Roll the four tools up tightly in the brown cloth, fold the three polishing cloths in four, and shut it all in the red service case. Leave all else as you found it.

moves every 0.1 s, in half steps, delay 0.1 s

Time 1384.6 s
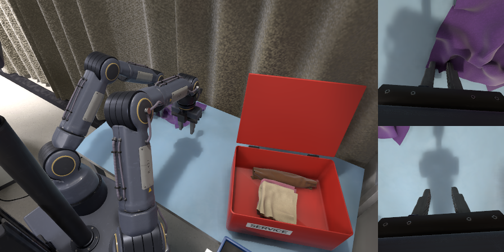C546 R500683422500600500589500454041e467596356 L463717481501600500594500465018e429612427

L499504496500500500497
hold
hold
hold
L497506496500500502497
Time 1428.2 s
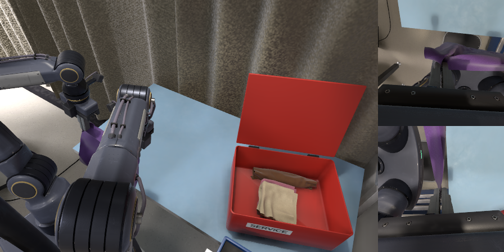C546 R461651363485599500553508585002e472580285 L416645388486599500583512446002e349587370

hold
hold
hold
hold
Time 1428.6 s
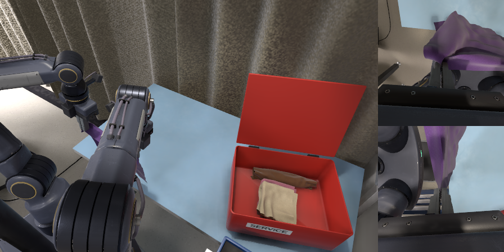C546 R461651363485599500553508585002e472580285 L416645388486599501583512446002e348587370

hold
hold
hold
hold
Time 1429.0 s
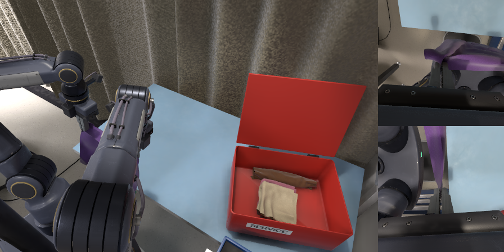C546 R461651363485599500553508585002e472580285 L416645388486599501583512446002e348587370

hold
hold
hold
hold
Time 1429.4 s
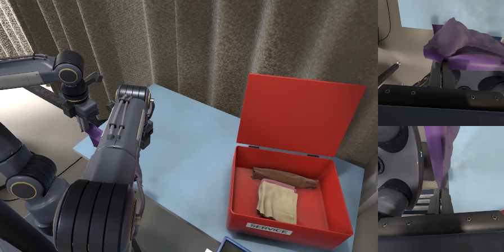C546 R461651363485599500553508585002e472580285 L416645388486599501583512446002e348587370

hold
hold
hold
hold
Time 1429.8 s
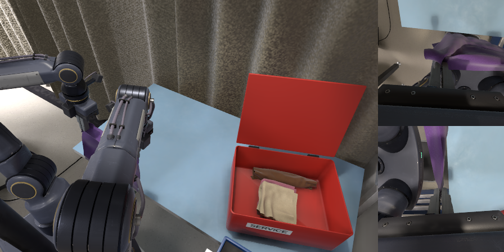C546 R461651363485599500553508585002e472580285 L416645388486599501583512446002e348587370

hold
hold
R499500496 L499500496
R497502492498500500500 L497502492498500500500
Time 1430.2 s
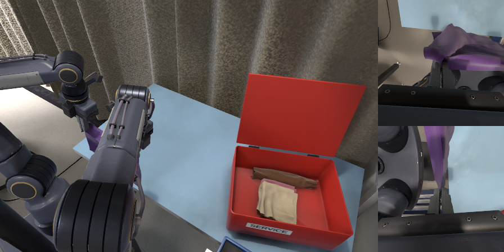C546 R461651363485599500553508585002e472580285 L416645388486599501583512446002e348587370

R494504487 L494506487
R491504483496500499500 L491510483496500501500
R490506477496500499500 L488512478496500499500
R487508474496500499500 L487514474494500499500
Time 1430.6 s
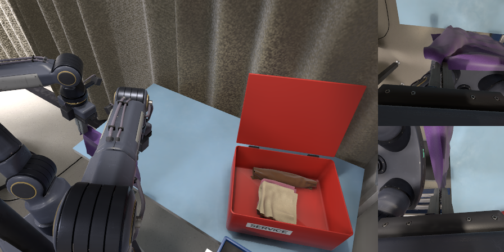C546 R459652360486599498553510584002e472580284 L415647385486599498583511446002e347587370

R487510472496500499500 L487514472494500499500
R489508473494500499500 L487514474494500499500
R490510475494498499500 L488518476
R491512481494498499500 L490520479496498499500
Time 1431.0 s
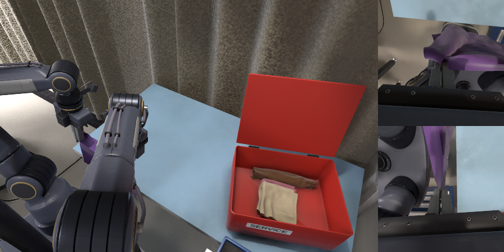C546 R457654354487599494553512584002e473580282 L412650380487599494584508446002e343589369

R493518485496500499500 L493524485496498499500
R496522490496500499500 L496526490496500499500
R499526494 L499530494496500499500
R500530498496500499500 L500534498496500499500
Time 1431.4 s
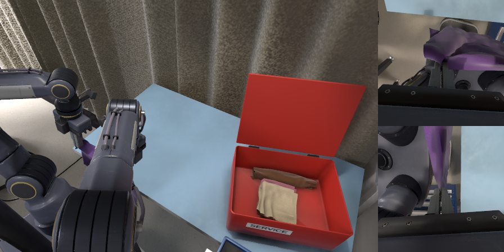C546 R456659352487599491553515584002e473580283 L411656378488599491584505446002e342589368

R500530500498500498500 L500536500
R502530500497498496500 L502536500498500498500
R502528500498498498500 L502534500497500496500
R502528500498500498500 L502534500
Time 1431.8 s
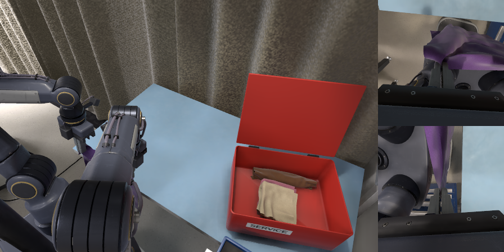C546 R456664353489599489552515584002e472580285 L412662378489599489584503446002e343589368

R502530498498500498500 L500534500498500498500
R502528498498500498500 L500532500498500498500
R500524500498500498500 L502530500498500498500
R500520500498498498500 L502526498498500498500
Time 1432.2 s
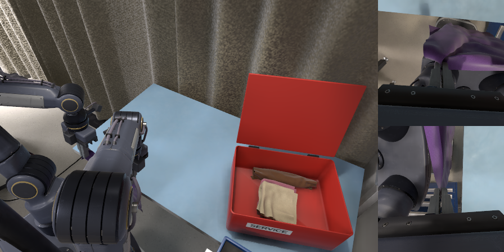C546 R457671353490599487553517583002e470580290 L412670378490599487584501446002e346588368

R500516500498498498500 L500518498
R500508498 L500510498
R500504498
hold
